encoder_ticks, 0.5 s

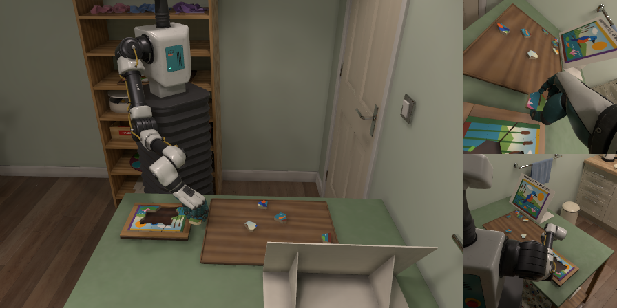R joints 27 10 69 33 -67 -42, 569 -245 67, 2 2 -100, 82 57 2, 27, tips 15 18 124, 14 75 125, 7 44 66, -10 41 59, -22 41 54. Torso joints 446. Base. Camera 1475 -770 898, -70 53 -48, 61 79 -1
2360,2157,2829,2426,1288,1568,27,15,18,124,14,75,125,7,44,66,-10,41,59,-22,41,54,446,0,0,2048

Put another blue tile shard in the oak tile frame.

2362,2156,2828,2419,1286,1569,12,16,24,124,15,69,124,7,44,66,-10,42,59,-21,40,54,446,-14,-7,2035
